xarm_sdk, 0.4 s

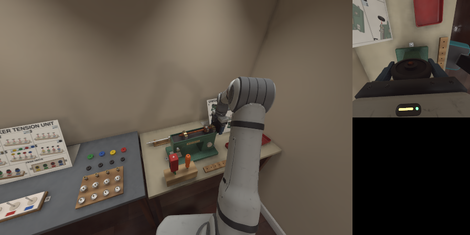R 621 -150 190, 1 0 -100, -96 -28 -1, 87. Base. Camera 10 147 767, 79 -3 -62, -4 -100 0
arm.set_servo_cartesian([620.7, -150.0, 189.6, -179.6, -0.1, -73.6])
arm.set_gripper_position(675)
base.move(0.0, 0.0, 0.0)

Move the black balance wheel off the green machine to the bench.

arm.set_servo_cartesian([627.8, -175.0, 189.3, -179.6, -0.1, -73.6])
arm.set_gripper_position(580)
base.move(-0.1, 0.0, 0.0)
